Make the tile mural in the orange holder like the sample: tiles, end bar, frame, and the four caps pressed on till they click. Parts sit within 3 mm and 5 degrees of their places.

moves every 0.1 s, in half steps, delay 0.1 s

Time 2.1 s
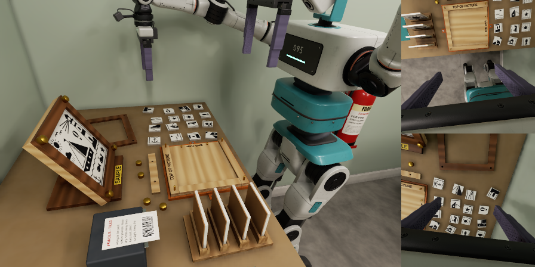C533 R452577475500600500472500596128e517522514 L541542412500600500472500596128e591489359

B500500553
R500498498 B500500559
R500498498 B500500565
B500500569
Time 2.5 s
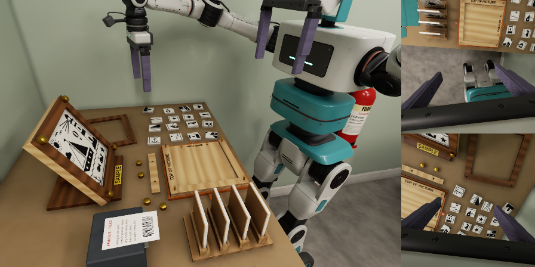C533 R452577447500600500456500590128e511522497 L551542399500600500456500590128e608489356

B500500573
R500500500 B500500576
L502498500 B500500579
B500500581
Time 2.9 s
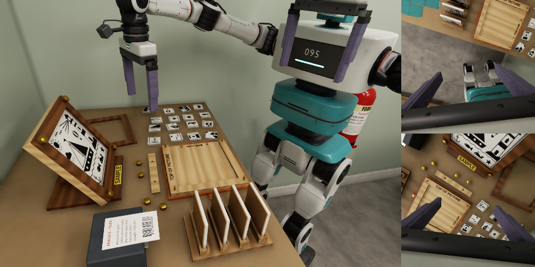C533 R460577409500600500437500577128e506522471 L567542385500600500437500577128e632489356

B500500582
B500500583
B500500582
B500500581
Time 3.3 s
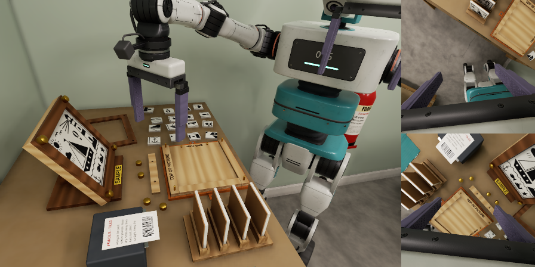C533 R479577371500600500419500559128e507522443 L588541374500600500419500559128e658489362

B500500579
B500500577
B500500574
B500500570
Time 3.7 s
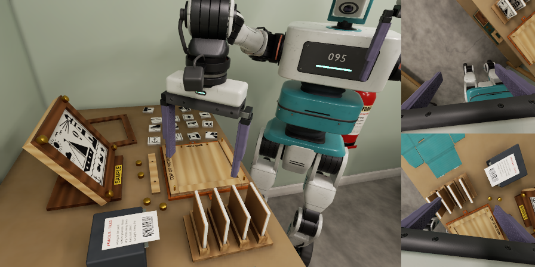C533 R505577340500600500407500538128e515522416 L610541369499600500407500538128e681489374

B500500565
L498500500 B500500560
B500500554
B500500548
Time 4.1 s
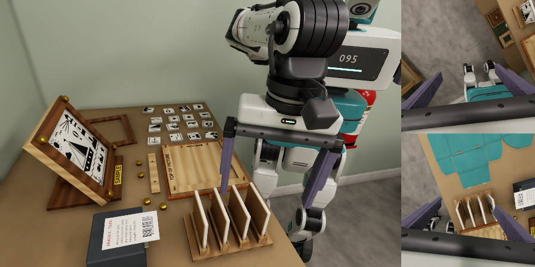C533 R531577320500600500402500519128e527522396 L628542369499600500402500519128e698489389

R498500500 B500500542
B500500535
B500500528
R498500500 B500500520
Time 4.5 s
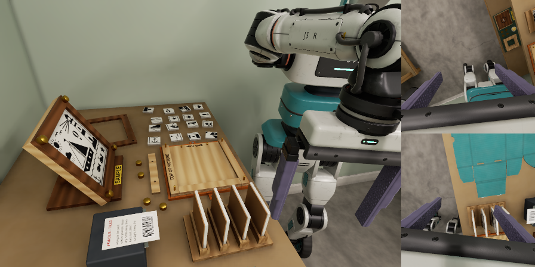C533 R549577310500600500400500507128e536522384 L640542371500600500400500507128e707489400

B500500512
R498500500 L498500499
R498500500 B506500501
B518500500
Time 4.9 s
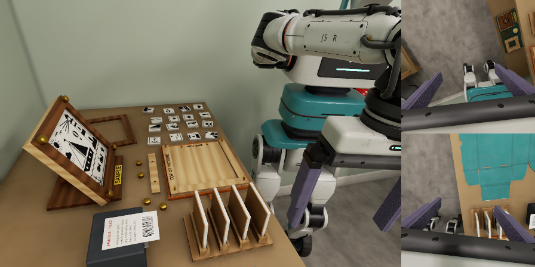C533 R553577308500600500400500504128e539522381 L642541372500600500400500504128e709489403

B531500500
B542500500
B551500500
B557500500
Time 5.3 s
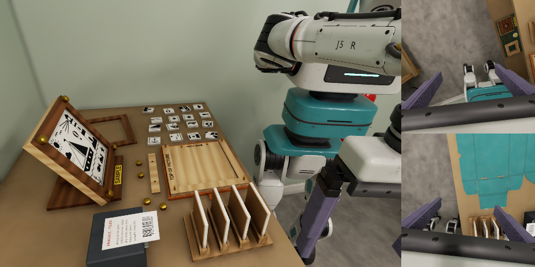C533 R552577293500600500400500504128e538522369 L642541357500600500400500504128e708489391

B562500500
B563500500
B562500500
B559500500
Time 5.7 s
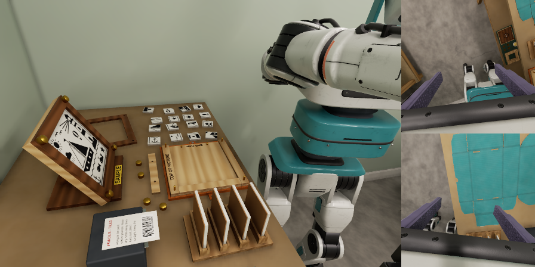C533 R551577266500600500400500504128e537522343 L640542329500600500400500504128e707489365

B553500499
B544500499
B534500500
B522500500
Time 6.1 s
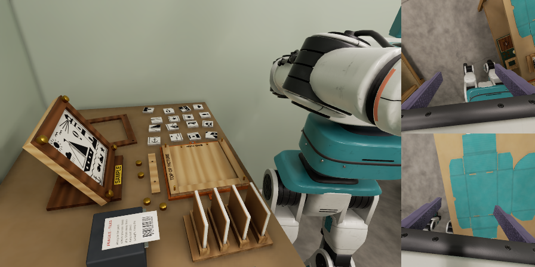C533 R550577244500600500400500504128e536522319 L639542307500600500400500504128e706489341

B510500500
B501500497
B499500489
B499500479
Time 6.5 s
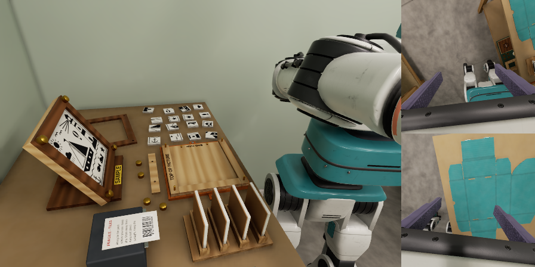C533 R549577241500600500400500505128e536522313 L639542303500600500400500505128e706489335

B500500469
R496502499 L498502499 B501500460
B501500452
L498500500 B500500445
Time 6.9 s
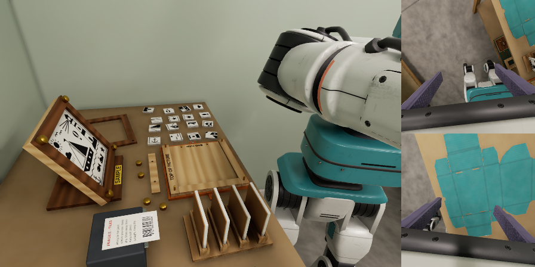C533 R533577249500600500401500515128e529522321 L629542302500600500401500515128e700489327

B500500438
R499500502 B500500432
R499500502 B500500427
L498500500 B500500424
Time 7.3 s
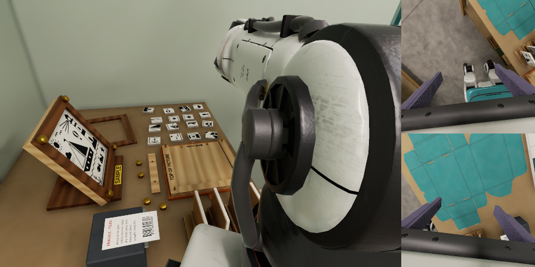C533 R506577268500600500406500534128e516522339 L611542301500600500406500534128e686489313

B500500422
B500500420
B500500420
B500500421
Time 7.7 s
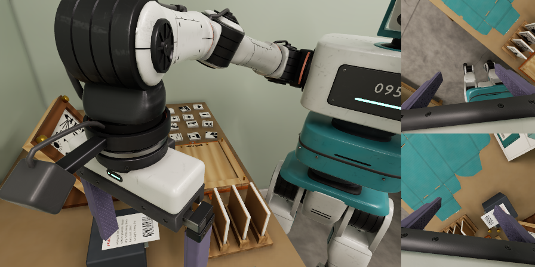C533 R479577298500600500417500556128e506522365 L588542305500600500417500556128e665489299

B500500423
B500500427
B500500431
B500500437
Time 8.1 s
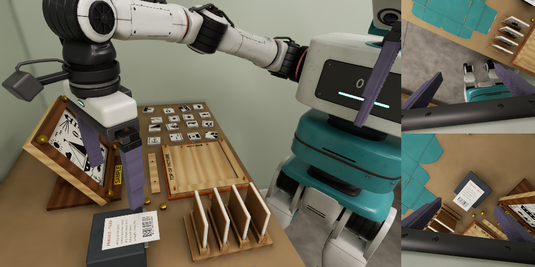C533 R461577333500600500432500573128e502522392 L568542314500600500432500573128e641489290

B500500443
B500500450
L502500500 B500500458
R501500498 B500500467
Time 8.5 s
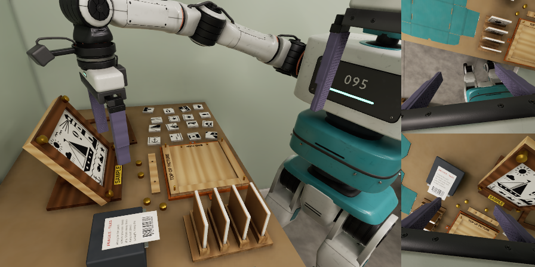C533 R453577360500600500445500584128e503522412 L556542324500600500445500584128e622489288

B500500476
L501500498 B500500486
R500500498
hold
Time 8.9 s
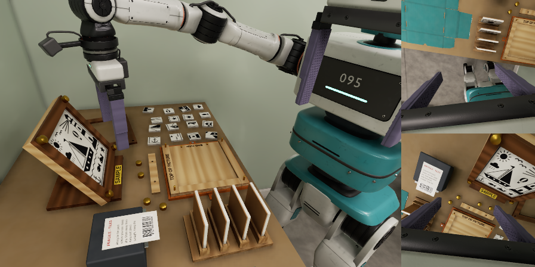C533 R451577370500600500451500587128e505522421 L552542328500600500451500587128e614489287

R501500498
hold
hold
hold
hold
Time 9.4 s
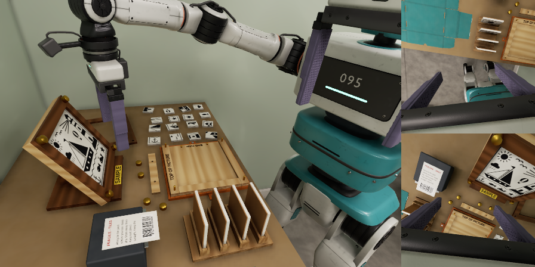C533 R451577369500600500451500587128e505522420 L552542327500600500451500587128e614489287

R500502502
R502512508500500498500
R504530517500502494500
R507550527499504488500
R510562539499504486500e478546545
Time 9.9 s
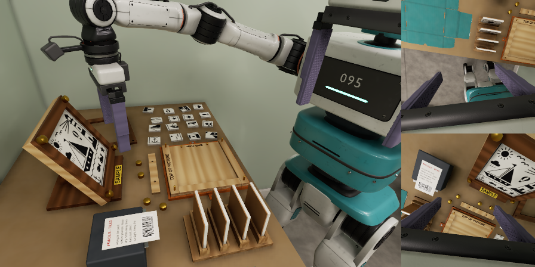C533 R452580371502600500451501587128e504523423 L552542327500600500451500587128e614489287

R513572552499506486500e477556566
R514578563496508484500e482558575
R518580572496510484500e488564583
R519576582497512488500e494562592
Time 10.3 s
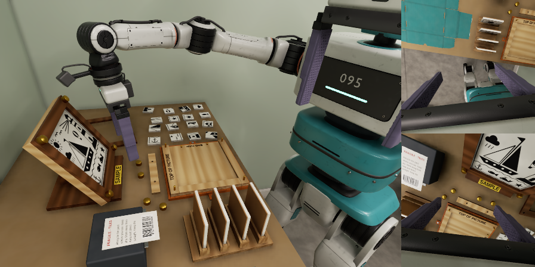C533 R454595382513599498456508589128e500534435 L552542327500600500451500587128e614489287

R517566591496514493500e503562602
R516556597497516497500e516558603
R514546604500516502500e527548605
R511532607501518506500e534538601
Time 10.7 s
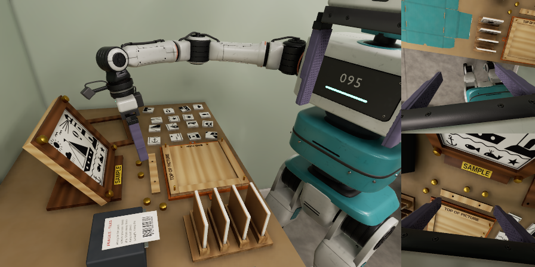C533 R458610401518598494466512593128e500548457 L552542327500600500451500587128e614489287

R509520609504518507500e540530593
R508510605507518511500e544522584
R506502596507516513500e543510574
R505494585507512513500e540502562
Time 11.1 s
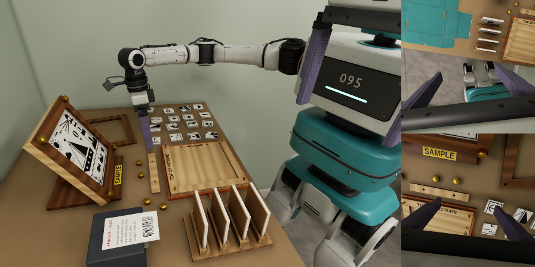C533 R460615425510599494478508597128e509554478 L552542327500600500451500587128e614489287

R504490571509510510500e535500547
R503490553508508508500e527496534
R502494532505506505500e515496519
R500496516503502503500e509500510
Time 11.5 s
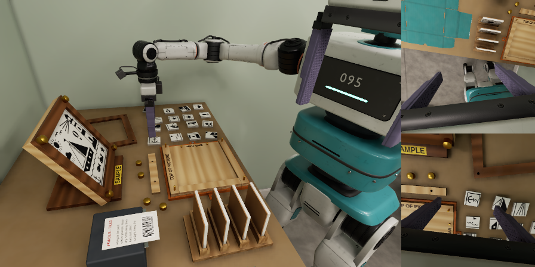C533 R461614441501600499486501599128e517554490 L552542327500600500451500587128e614489287

hold
hold
hold
R500524498500500498460
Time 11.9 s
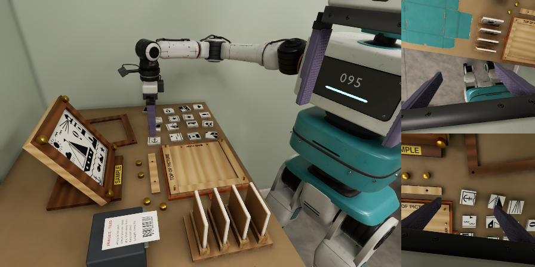C533 R461613443500600500487500599128e518554491 L552542327500600500451500587128e614489287

R500546500500500498460
R500554500500500500460
R500548500500500500500
R500528500500500500460
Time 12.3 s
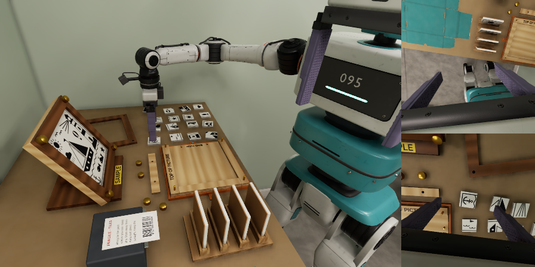C533 R460621443500600500487500599121e518556491 L552542327500600500451500587128e614489287

R500508500500500500460
hold
R500500500
hold
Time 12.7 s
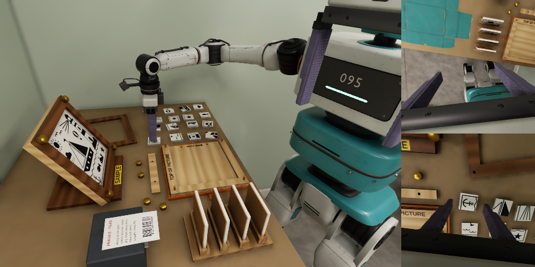C533 R461625443501600500487500599063e518557491 L552542327500600500451500587128e614489287

hold
R500516500
R500530500
R500532500
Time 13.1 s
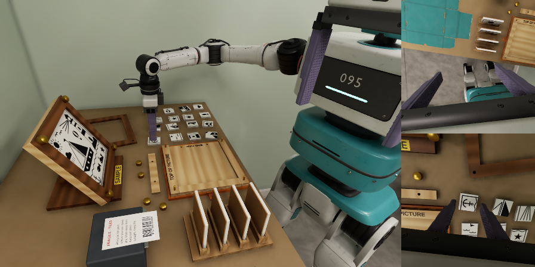C533 R460626443501600500487500599059e518557491 L552542327500600500451500587128e614489287

R500524500
R500516500
R500510500
hold
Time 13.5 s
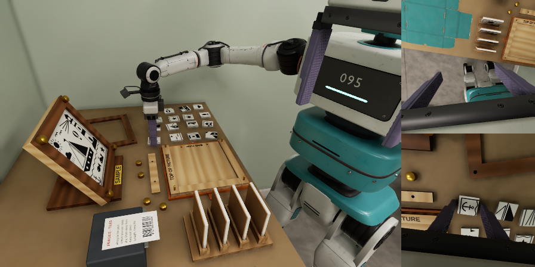C533 R460632443501600500487500599059e518559490 L552542327500600500451500587128e614489287

hold
R500500500500500500460
R500500500500500500460
R500500500500500500460
hold
R500500500500500500460
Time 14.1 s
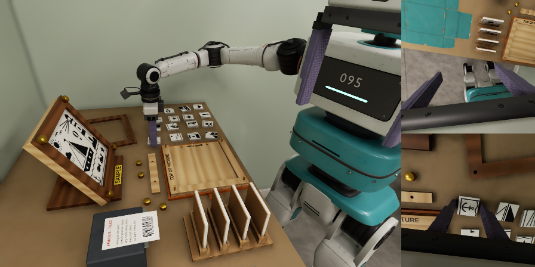C533 R460632443501600500487500599054e518559490 L552542327500600500451500587128e614489287

R500500500500500500490
R500496500500500500490
R500484500500500500490
R503468497
R524456481500488500500
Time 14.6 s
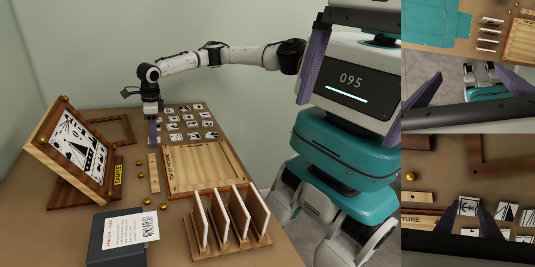C533 R460631443501600500487500599047e518559490 L552542327500600500451500587128e614489287

R547450465500474498500
R564454453501468496500
R573462444501468496500
R579478439499470494500
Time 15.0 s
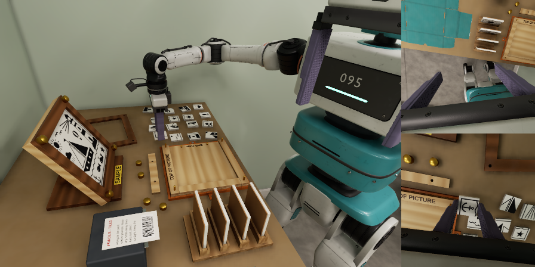C533 R469621436501600501472500596047e519556492 L552542327500600500451500587128e614489287

R585492437499470494500e491500490
R585500437499468496500e488504485
R585500435499468496500e484512479
R585502435499468494500e477514467
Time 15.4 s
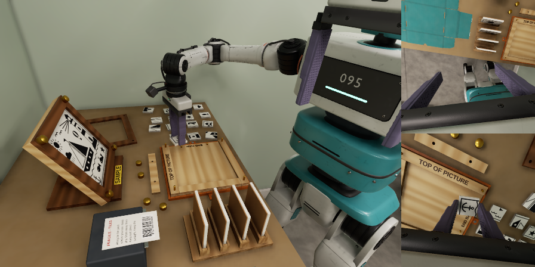C533 R487618423503600501450501586047e517557490 L552542327500600500451500587128e614489287

R585502435499468494500
R585500435499470494500
R585500435499470494500
R583502436499468494500
